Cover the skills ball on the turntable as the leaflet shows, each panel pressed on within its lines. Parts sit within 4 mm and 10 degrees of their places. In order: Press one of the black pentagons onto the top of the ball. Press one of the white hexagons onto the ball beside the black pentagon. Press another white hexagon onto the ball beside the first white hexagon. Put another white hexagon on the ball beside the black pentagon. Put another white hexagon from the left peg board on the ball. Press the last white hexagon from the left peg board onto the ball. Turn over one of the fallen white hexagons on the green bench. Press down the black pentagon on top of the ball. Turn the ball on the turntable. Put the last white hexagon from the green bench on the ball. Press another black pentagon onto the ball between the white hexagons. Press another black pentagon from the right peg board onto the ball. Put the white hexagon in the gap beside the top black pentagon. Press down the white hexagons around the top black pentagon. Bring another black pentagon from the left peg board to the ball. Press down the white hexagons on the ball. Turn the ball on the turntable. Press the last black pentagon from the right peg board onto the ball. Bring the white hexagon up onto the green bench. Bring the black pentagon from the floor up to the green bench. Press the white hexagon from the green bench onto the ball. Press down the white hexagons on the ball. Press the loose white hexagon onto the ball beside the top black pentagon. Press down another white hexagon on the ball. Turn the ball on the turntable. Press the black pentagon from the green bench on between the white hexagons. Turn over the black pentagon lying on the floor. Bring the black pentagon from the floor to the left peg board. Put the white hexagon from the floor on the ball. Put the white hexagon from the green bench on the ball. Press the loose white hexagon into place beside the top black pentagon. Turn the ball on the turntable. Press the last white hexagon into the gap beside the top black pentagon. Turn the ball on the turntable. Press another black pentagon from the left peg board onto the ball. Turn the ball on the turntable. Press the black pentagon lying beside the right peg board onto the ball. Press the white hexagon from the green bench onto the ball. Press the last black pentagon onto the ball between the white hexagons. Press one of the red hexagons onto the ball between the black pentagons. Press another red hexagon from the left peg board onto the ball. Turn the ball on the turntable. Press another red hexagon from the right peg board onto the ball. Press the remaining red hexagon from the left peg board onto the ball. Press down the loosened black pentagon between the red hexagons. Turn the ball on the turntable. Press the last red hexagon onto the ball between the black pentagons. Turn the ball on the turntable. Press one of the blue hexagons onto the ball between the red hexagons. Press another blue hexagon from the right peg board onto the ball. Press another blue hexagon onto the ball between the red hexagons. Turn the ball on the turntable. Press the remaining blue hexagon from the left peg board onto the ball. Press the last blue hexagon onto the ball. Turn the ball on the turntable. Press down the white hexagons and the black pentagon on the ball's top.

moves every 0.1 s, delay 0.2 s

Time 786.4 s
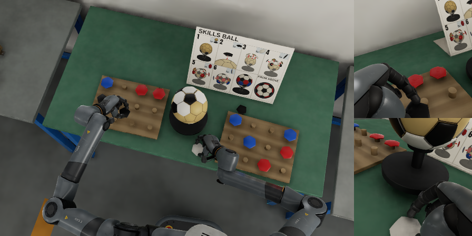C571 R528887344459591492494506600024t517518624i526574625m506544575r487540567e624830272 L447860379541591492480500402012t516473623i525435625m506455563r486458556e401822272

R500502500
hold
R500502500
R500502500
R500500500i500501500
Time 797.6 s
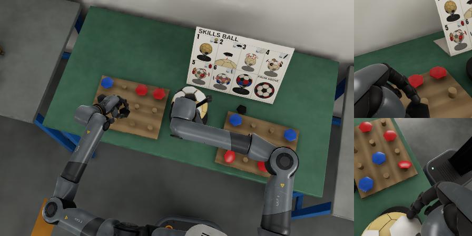C571 R521827365501574567529564429020t516522623i526572625m506544566r487542558e586778307 L447860379541591492480500402012t516473623i525435625m506455563r486458556e401822272

R506505506501499503500
R505505505500499502500
R504504505500500502500
R501504504
R499504503
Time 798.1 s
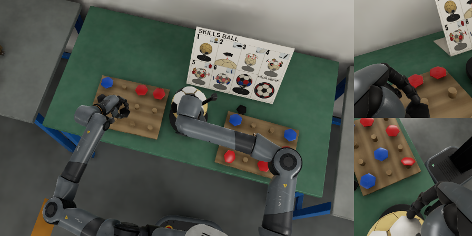C571 R524830368497574567527565429020t516522623i526572625m506544566r487542558e589780306 L447860379541591492480500402012t516473623i525435625m506455563r486458556e401822272

R499503502
R499502501
hold
R500501500
hold
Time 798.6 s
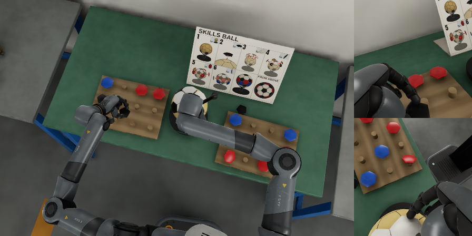C571 R524832370497574567526566429020t516522623i526572625m506544566r487542558e589781306 L446860379541591492480500402012t516473623i525435625m506455563r486458556e401822272

Rt501507499i499494499
Rt501506499m500501499
Rt501508499i499493499r500501499
Rt501510498i499491498
R500500500t501511498i499490497m500500499
R500499500t502512498
R499499499501501500500t502510498i500492498m500500499e501496499
R499500498502502500500t502507499i500495499
R499500499
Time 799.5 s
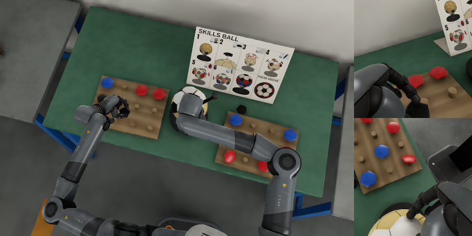C571 R524832369497574567526566429020t515521623i526571625m506545564r486543557e589781306 L447860379541591492480500402012t516473623i525435625m506455563r486458556e401822272

R499501500
hold
hold
Ri499494499
R500501501t501509499i499492499
Rt501511498i499491498
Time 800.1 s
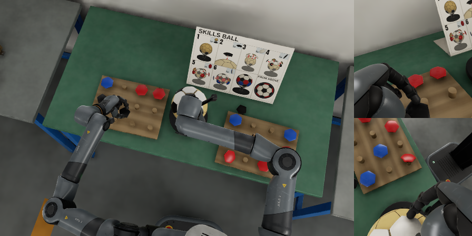C571 R523832369498573569525567430020t516521624i526571625m506545564r486543557e588780306 L447860379541591492480500402012t516473623i525435625m506455563r486458556e401822272

Rt501512498i499489498
Ri499489497
hold
hold
R499502502t501511498i499490498
R499503502
R499504503
R498505503
R498506504
R498507504
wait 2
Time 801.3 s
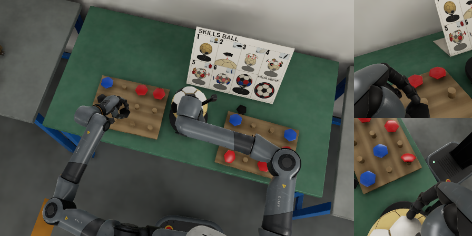C571 R523832369498572569524567430020t516521624i526571625m506545564r486543557e588781306 L447859379541591492480500402012t516473623i525435625m506455563r486458556e401822272

R499504503t501510498i499492498
R499502502
R500500501
R501499500t501511498i499490498
R501499499t502513497i499488497
R501498499t502512498i499489498
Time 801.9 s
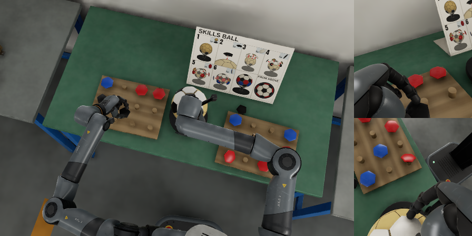C571 R523832369498572569525567430020t516521623i526571625m506545564r486543557e588781306 L447860379541591492480500402012t516473623i525435625m506455563r486458556e401822272

Rt502508499i500494499r500500499
Rt502505499i500496499r500499500
Rm500500501r500499501
Rt501504499i500496499m500500502r500499502
Rt501505499i500495499
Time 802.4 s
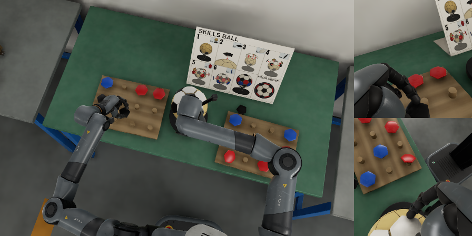C571 R523831369498573569525567430020t516522623i526572625m506545564r486542557e589780306 L446860379541591492480500402012t516473623i525435625m506455563r486458556e401822272

R501498499t501507499i500493499
R502497498m500500499r500501499
R502496497
R501496498m500500498
R500499500499500499500
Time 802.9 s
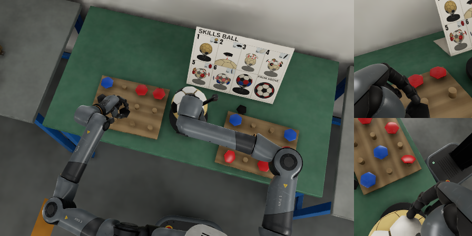C571 R524831368498573569524567430020t516522623i526572625m506545565r487542558e589780306 L446860379541591492480500402012t516473623i525435625m506455563r486458556e401822272

R499503502
R498504503
R498504503t501506499i500494499m500500501
R499503502
R499502501
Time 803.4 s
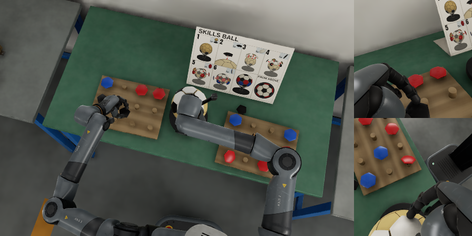C571 R524831369499573568525566429020t516522623i526572625m506545564r486543557e588780306 L446860379541591492480500402012t516473623i525435625m506455563r486458556e401822272

hold
hold
hold
R500501499502499502500m500500501r500500501
R500501499504500503500t501508499i499493498m500499500
R500501499504500503500t501509499i499491498m500500499r500500499
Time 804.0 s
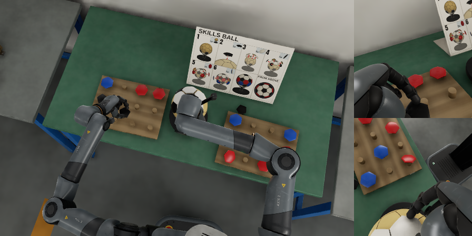C571 R523832369499573568525566429020t516522623i526572625m506545564r486543557e588781306 L447860379541591492480500402012t516473623i525435625m506455563r486458556e401822272

R500501500503500503500t501511498i499490498
R499500500502500502500t501507499i499494499
Rt502508499i500493499
hold
Rt502509498i500492498
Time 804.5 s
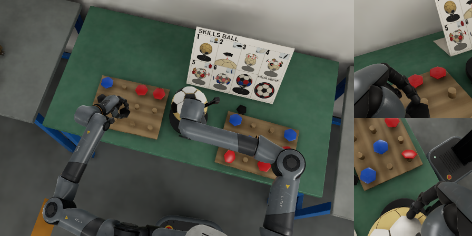C571 R523832369495569572522571433020t516522624i526571625m506545564r486543557e592781306 L447860379541591492480500402012t516473623i525435625m506455563r486458556e401822272

hold
R499500502t501506499i500494499m500500502r500499502
R500499503499498502500t501501500i500498500m500500506r500499505
R501499503497495505500t501498500i500501500m500499510r500497507
R502499503496492507500i500501500m500499508r500498507
R502500503495491508500t500497500m500500505r500499505
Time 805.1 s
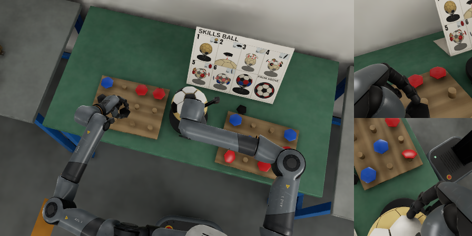C571 R523831369494569572522571433020t516522623i526572625m506545566r487542558e592781305 L447860379541591492480500402012t516473623i525435625m506455563r486458556e401822272

R502500503496492507500m500500502r500500504
R501500502498495504500
Rr500500501
hold
Ri500499500
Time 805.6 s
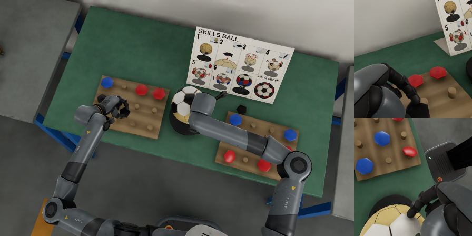C571 R524831369477572565523569431023t517520623i526574625m506544574r487540567e597784304 L447860379541591492480500402012t516473623i525435625m506455563r486458556e401822272

hold
R499502502
R498503503
R498503504
R498503505i500499500
R497504505500500501500
Ri500498500
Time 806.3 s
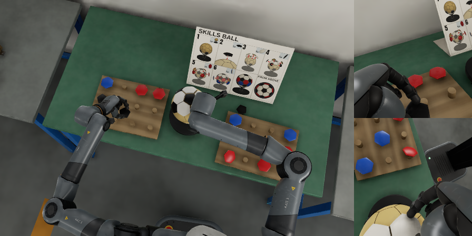C571 R524831370477573565523569431023t517520623i526574625m506544575r487540567e597784304 L447860379541591492480500402012t516473623i525435625m506455563r486458556e401822272

hold
hold
R497504505500500500500
R497504506499500499500
R496504506498500499500i500498501
R496504506498500499500
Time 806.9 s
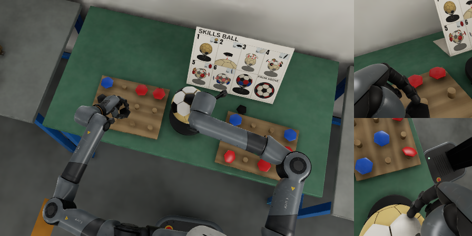C571 R524831370477573564523568430023t517520623i526573625m506544575r487540567e596784304 L447860379541591492480500402012t516473623i525435625m506455563r486458556e401822272

Rt500503500i500497500
Rt500507499i499493499m500500498r500500498
R497505505m500500497r500500497
Rt500504499i499495499r500500497
Rt500502500i500496500m500500497r500500497
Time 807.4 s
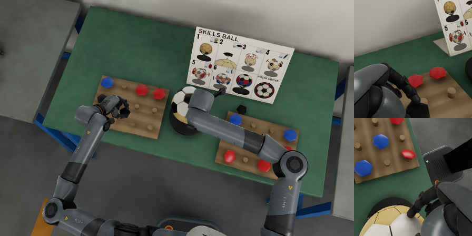C571 R524831370479576562524565428021t517521623i526574625m506544574r487540567e594783305 L447860379541591492480500402012t516473623i525435625m506455563r486458556e401822272

R498503503i500497500m500500497r500501498
R500502502t500499500i500498500m500500499
R500501501r500501500
R501500500t500499500m500500502r500500501
Ri500499500r500500502
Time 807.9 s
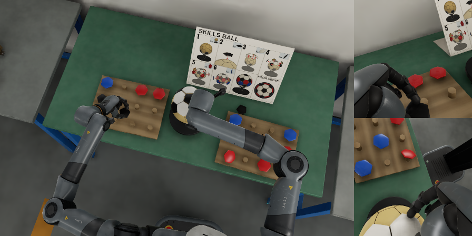C571 R524831370478576562525566429020t517523623i526573625m506544570r487541562e594783305 L447860379541591492480500402012t516473623i525435625m506455563r486458556e401822272

Rm500500502
hold
hold
R501500500m500500501r500500501
R501500499501500501500
Rt500499500
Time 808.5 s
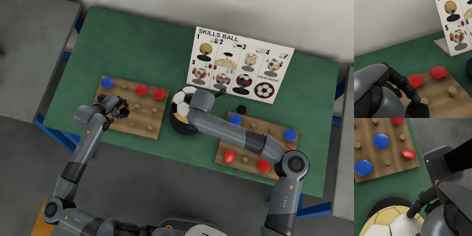C571 R524831370478575562524566429020t517522623i526573625m506544572r487541564e595783305 L446860379541591492480500402012t516473623i525435625m506455563r486458556e401822272

R501500499t500498500m500500502r500499502
hold
hold
hold
R500500500
R499500501
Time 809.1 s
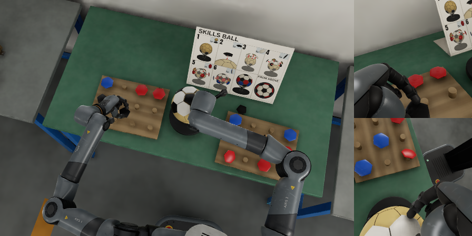C571 R524831369477575563524567429022t517520623i526573625m506544575r487540567e596784304 L446860379541591492480500402012t516473623i525435625m506455563r486458556e401822272

hold
R499501501
R499501501
R499501501
hold
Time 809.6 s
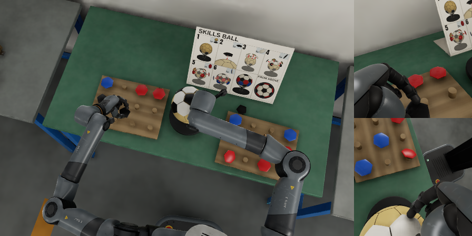C571 R524831370478575563524567429022t517520623i526573625m506544575r487540567e596784305 L447860379541591492480500402012t516473623i525435625m506455563r486458556e401822272

hold
R500502500502500501500t501503500i500497500
R500502499503500503500t501509499i499491498m500500498r500501498
R501503499503500503500t501516497i499484496m500500497r500500497
Rt501518496i498482495
R499502500500500499500m500500497r500500497
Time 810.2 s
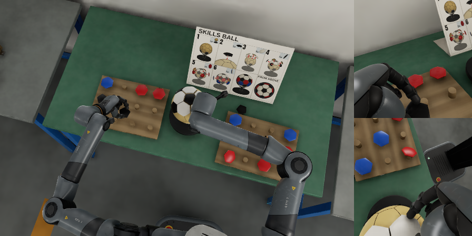C571 R524832369476572565522569431020t517521623i526571625m506544574r487540566e597784304 L447860379541591492480500402012t516473623i525435625m506455563r486458556e401822272

R499502501498500498500m500500497r500500497
R498502502498500499500i499485496m500500497r500500497
R498503503498500499500t501506499i499492498m500500497r500500497
Rt500498501i500499500m500500497r500500497
Rt500496501i500502500m500500497
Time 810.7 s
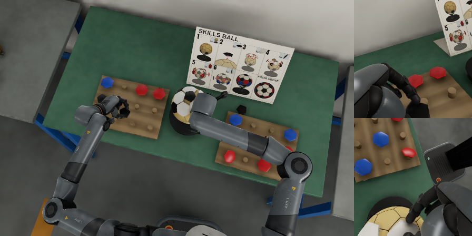C571 R524832369477573564523568430004t517533621i525562623m506544569r487540561e597784304 L447860379541591492480500402012t516473623i525435625m506455563r486458556e401822272

Rt500493502i500504501m500500497r500501498
Rt500495502i500503501m500501499r500502499
Rt499494502i500503501m500500501r500501501
Rt499491502i500504501m500500509r500499508
Rt499489502r500499508
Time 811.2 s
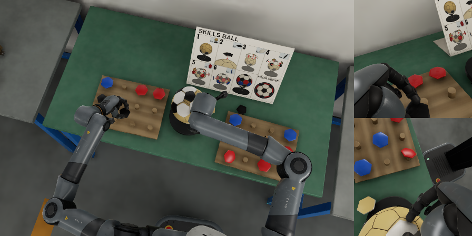C571 R524832369477574564523568430006t518532621i525566624m506544565r487542558e597784304 L447860379541591492480500402012t516473623i525435625m506455563r486458556e401822272

Rt498487503i500503501m500500507
Rt498487502r500500503
Rt499490502r500500501
Rt499491501
hold
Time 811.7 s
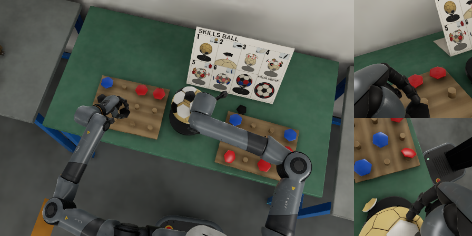C571 R524832369477574564523568430016t517524623i526570625m506544575r487540567e597784304 L447860379541591492480500402012t516473623i525435625m506455563r486458556e401822272

hold
hold
hold
Rt499491501
hold
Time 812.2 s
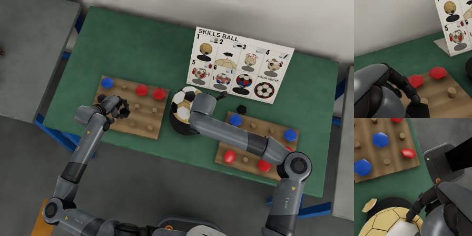C571 R524832368477574564523568430017t517523623i526570625m506544575r487540567e597784304 L447860379541591492480500402012t516473623i525435625m506455563r486458556e401822272

hold
hold
hold
hold
Rt498491501
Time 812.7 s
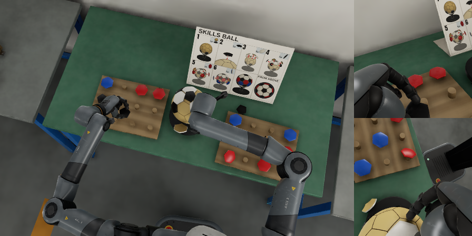C571 R524832368477574564523568430017t517523624i526570625m506544575r487540567e597784304 L447860379541591492480500402012t516473623i525435625m506455563r486458556e401822272

hold
hold
hold
R498502504
hold
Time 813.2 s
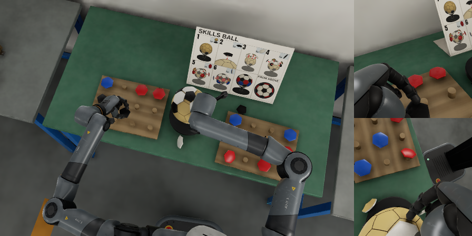C571 R524832368477574564523568430017t517523624i526570625m506544575r487540567e597784304 L447860379541591492480500402012t516473623i525435625m506455563r486458556e401822272

hold
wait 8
R499502503
R499502502
R499502502
hold
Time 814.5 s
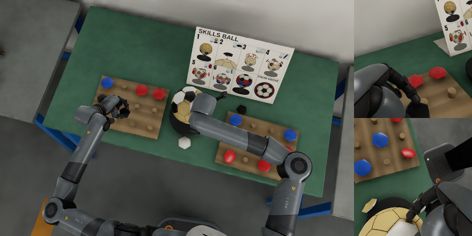C571 R525832368477574564523567430018t517523624i526570625m506544575r487540567e597784304 L447860379541591492480500402012t516473623i525435625m506455563r486458556e401822272

hold
R499500501
hold
hold
Rt499494500
hold
Rt499495500
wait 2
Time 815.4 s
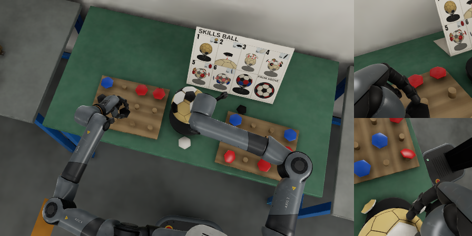C571 R525832368477574563523567430019t517521624i526570625m506544575r487540567e598784304 L447860379541591492480500402012t516473623i525435625m506455563r486458556e401822272

Rt499496500
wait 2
R499501502t499497501
R499502502
R500503501501500500500
R500503501502500501500t498497500
R499503501t499498500
R500503500501500501500t499499500
R500504499502500501500
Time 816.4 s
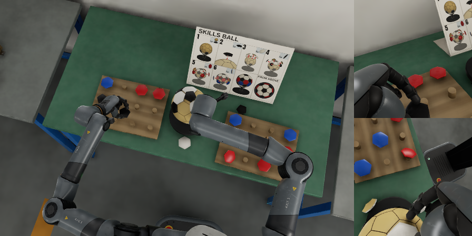C571 R525833368477573565523569431020t517521624i526570625m506544575r487540567e599785304 L447860379541591492480500402012t516473623i525435625m506455563r486458556e401822272

Rt499501500
hold
R499502500500500500500t499503500
Rt500504500
Rt500505499
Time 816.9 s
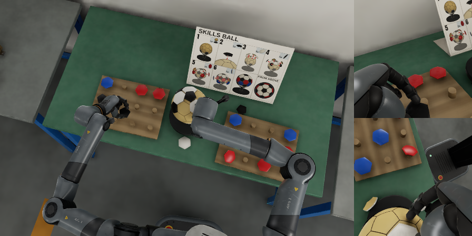C571 R525833368476570567521571433021t516519624i526570625m506544575r487540567e600785303 L447860379541591492480500402012t516473623i525435625m506455563r486458556e401822272

hold
R500502500500500500500t500506499
R500503499501500501500
R501504499501500501500t500507499
R501504499501500501500t500508499
hold
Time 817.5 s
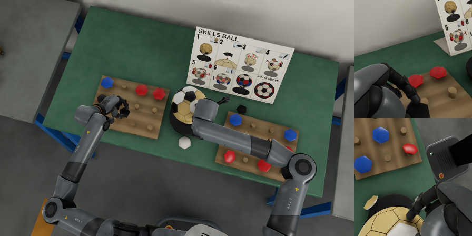C571 R525833368475569568520573434021t516520624i526570625m506544575r487540567e601786303 L446860379541591492480500402012t516473623i525435625m506455563r486458556e401822272

Rt500509499
hold
Rt501509498
Rt501509498
Rt501509498
hold
R500502501t501509499
R499501502500500500500
R500501501501500501500
